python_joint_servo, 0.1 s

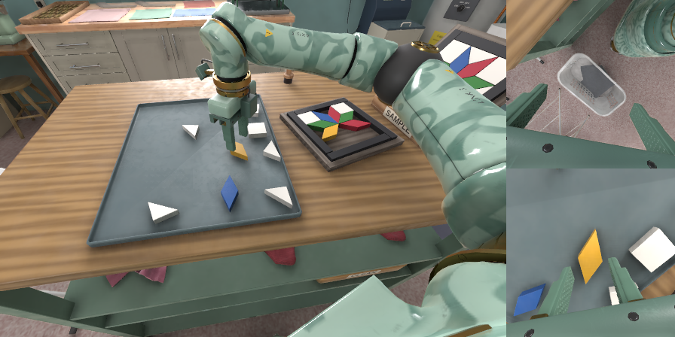R joints 99 38 -82 97 -132 122 -18, 520 -187 986, 0 -1 -100, 57 -82 1, 47. L joints 155 81 -115 139 164 -129 -149, 300 317 1082, 1 0 -100, -97 -26 -1, 110. Torso joints 277. Base. Head -28 48. Camera 161 -37 1310, 59 -32 -74, -47 -88 0
right.servo_j([1.728, 0.667, -1.424, 1.685, -2.306, 2.127, -0.320])
right.gripper.move(0.047)
left.servo_j([2.712, 1.406, -2.005, 2.429, 2.865, -2.243, -2.605])
left.gripper.move(0.110)
torso.move(0.277)
base.move(0.000, 0.000, 0.000)
head.move(-0.490, 0.837)

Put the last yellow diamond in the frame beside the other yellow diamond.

right.servo_j([1.702, 0.668, -1.424, 1.688, -2.316, 2.105, -0.300])
